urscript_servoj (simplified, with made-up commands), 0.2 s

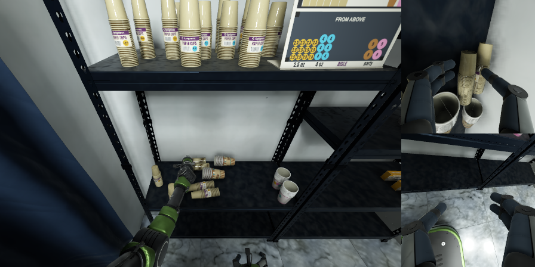R joints -5 -46 127 25 -48 70, 308 -218 595, 59 -32 -74, -10 -94 32, 81, tips 0 -50 145, 12 48 147, -12 48 147. L joints -16 27 60 -55 -22 -122, 784 80 637, 56 3 -83, 83 4 56, 48, tips 0 33 145, 12 -32 146, -12 -32 146. Torso joints 418. Base. Head 0 38. Camera 118 -1 1437, 79 0 -62, 0 -100 0
right: servoj([-0.0843, -0.8070, 2.2214, 0.4360, -0.8439, 1.2213])
right: rq_move(92)
right: set_thumb([0.000, -0.050, 0.145])
right: set_index([0.012, 0.048, 0.147])
right: set_middle([-0.012, 0.048, 0.147])
left: servoj([-0.2797, 0.4637, 1.0468, -0.9548, -0.3908, -2.1286])
left: rq_move(157)
left: set_thumb([0.000, 0.033, 0.145])
left: set_index([0.012, -0.032, 0.146])
left: set_middle([-0.012, -0.032, 0.146])
set_torso([0.418])
set_base([0.000, 0.000, 0.0000])
set_head([-0.0007, 0.6634])

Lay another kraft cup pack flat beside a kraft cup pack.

right: rq_move(91)
right: set_thumb([0.000, -0.049, 0.145])
left: servoj([-0.2729, 0.5346, 0.8700, -1.1918, -0.3344, -1.8759])
left: set_thumb([0.000, 0.034, 0.145])
left: set_middle([-0.012, -0.033, 0.146])
